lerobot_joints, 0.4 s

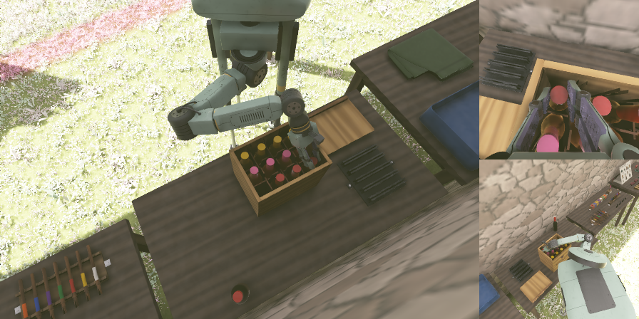R joints 37 98 -64 136 -94 82 56, 577 261 982, 39 41 -82, 72 -69 0, 29. Torso joints 614. Base. Camera 960 98 1860, -38 -10 -92, -12 99 -6
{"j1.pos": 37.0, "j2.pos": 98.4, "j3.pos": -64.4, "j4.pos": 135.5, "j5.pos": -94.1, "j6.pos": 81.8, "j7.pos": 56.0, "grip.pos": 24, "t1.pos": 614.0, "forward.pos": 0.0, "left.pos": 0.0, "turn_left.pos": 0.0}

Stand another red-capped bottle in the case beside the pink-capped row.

{"j1.pos": 37.2, "j2.pos": 98.1, "j3.pos": -64.4, "j4.pos": 135.3, "j5.pos": -93.8, "j6.pos": 81.6, "j7.pos": 55.7, "grip.pos": 32, "t1.pos": 613.3, "forward.pos": 0.0, "left.pos": -0.1, "turn_left.pos": 0.0}
